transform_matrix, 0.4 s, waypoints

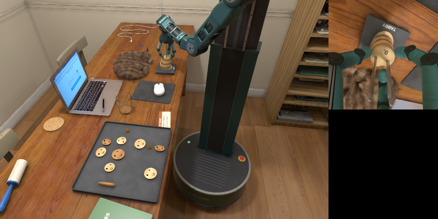R -204 -410 114, 0 0 -100, 99 14 0, 46, tips 0 -31 152, 27 16 152, -27 16 153. Base. Camera 1008 115 827, -68 -31 -67, -40 92 -2
matrix: -0.139 0.990 -0.002 -0.204 0.990 0.139 0.000 -0.410 0.000 -0.002 -1.000 0.114; gripper: 0.046; thumb: 0.000 -0.031 0.152; index: 0.027 0.016 0.152; middle: -0.027 0.016 0.153
base: 0.000 0.000 0.000

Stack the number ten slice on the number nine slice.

matrix: -0.139 0.990 -0.002 -0.201 0.990 0.139 0.000 -0.410 0.000 -0.002 -1.000 0.183; gripper: 0.036; thumb: 0.000 -0.026 0.151; index: 0.021 0.011 0.150; middle: -0.020 0.011 0.151
